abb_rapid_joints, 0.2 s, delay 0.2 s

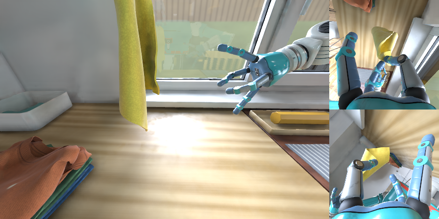R joints 48 63 -51 98 131 -51 -160, 467 -162 172, 2 88 -47, -100 3 1, 41, tips 0 -27 123, 91 0 113, 0 27 123, -96 0 108. L joints 137 34 -114 78 -37 79 106, 462 57 375, 0 1 -100, 59 81 1, 1, tips 0 8 120, 75 0 122, 0 -6 119, -75 0 121. Torso joints 399. Base. Head 0 30. Camera 168 0 275, 87 0 -50, 0 -100 0
T_ROB_R: MoveAbsJ [48.3,62.6,-51.2,98.0,131.2,-51.2,-159.9], vmax, fine, tool0;
T_ROB_R: g_MoveTo 41.4;
T_ROB_R: Set_thumb [0.0,-27.3,123.4];
T_ROB_R: Set_index [90.8,0.0,113.3];
T_ROB_R: Set_middle [0.0,27.4,123.0];
T_ROB_R: Set_ring [-95.9,0.0,108.3];
T_ROB_L: MoveAbsJ [136.8,34.1,-114.4,77.9,-37.0,78.6,106.0], vmax, fine, tool0;
T_ROB_L: g_MoveTo 1.5;
T_ROB_L: Set_thumb [0.0,8.5,120.4];
T_ROB_L: Set_index [75.0,0.0,121.6];
T_ROB_L: Set_middle [0.0,-6.4,119.0];
T_ROB_L: Set_ring [-75.5,0.0,121.4];
Set_torso [398.7];
Set_base [0.0,0.0,0.0];
Set_head [0.0,30.1];

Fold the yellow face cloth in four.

T_ROB_R: MoveAbsJ [48.4,62.7,-51.3,98.1,131.2,-51.1,-159.8], vmax, fine, tool0;
T_ROB_R: g_MoveTo 41.5;
T_ROB_R: Set_thumb [0.0,-27.0,123.4];
T_ROB_R: Set_index [95.3,0.0,109.0];
T_ROB_R: Set_middle [0.0,27.1,122.9];
T_ROB_R: Set_ring [-96.0,0.0,108.2];
T_ROB_L: g_MoveTo 0.0;
T_ROB_L: Set_thumb [0.0,-2.8,113.0];
T_ROB_L: Set_index [74.9,0.0,121.7];
T_ROB_L: Set_middle [0.0,9.7,107.9];
T_ROB_L: Set_ring [-75.1,0.0,121.6];
Set_base [0.2,0.0,0.0];
Set_head [0.0,30.0];
